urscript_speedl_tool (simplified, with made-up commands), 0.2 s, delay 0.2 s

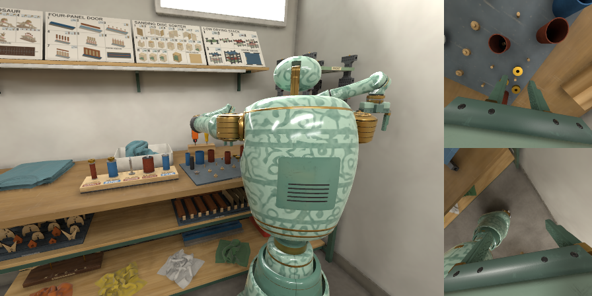R 704 178 1007, 0 100 0, 100 0 -7, 110. L 38 330 1339, -1 100 -1, -69 0 72, 42. Base. Camera 445, 0 26 97, 100 1 0

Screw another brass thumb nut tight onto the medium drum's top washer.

right: speedl(in_tool([0.000, 0.000, 0.000, 0.00, 0.00, 0.00]), a=5)
right: rq_move(0)
left: speedl(in_tool([-0.005, 0.001, 0.002, 0.00, 0.00, 0.00]), a=5)
left: rq_move(157)
set_base([0.000, 0.000, 0.00])
